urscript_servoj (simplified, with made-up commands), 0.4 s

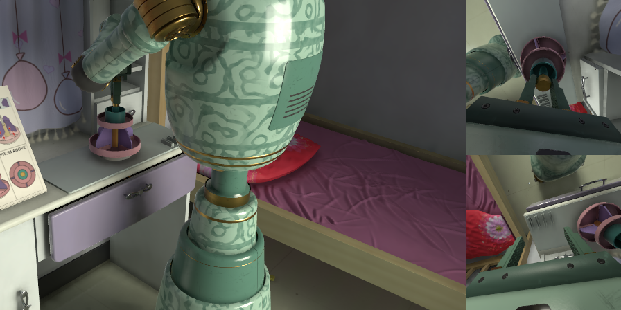R joints 58 51 -75 122 100 -110 107, 354 -212 212, 0 -1 -100, 6 100 -1, 80. L joints 52 1 -59 78 88 -130 163, 448 -14 195, -1 0 -100, 84 -54 0, 29. Torso joints 425. Base. Camera -647 1036 752, 48 -77 -43, -82 -57 11
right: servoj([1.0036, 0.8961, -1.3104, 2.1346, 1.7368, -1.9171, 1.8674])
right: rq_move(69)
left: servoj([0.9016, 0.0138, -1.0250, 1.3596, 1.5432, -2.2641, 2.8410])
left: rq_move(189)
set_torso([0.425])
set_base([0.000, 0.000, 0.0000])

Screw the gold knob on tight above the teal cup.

right: servoj([1.0033, 0.8961, -1.3101, 2.1337, 1.7368, -1.9167, 1.8662])
left: servoj([0.9043, 0.0167, -1.0304, 1.3592, 1.5430, -2.2553, 2.6367])
left: rq_move(253)
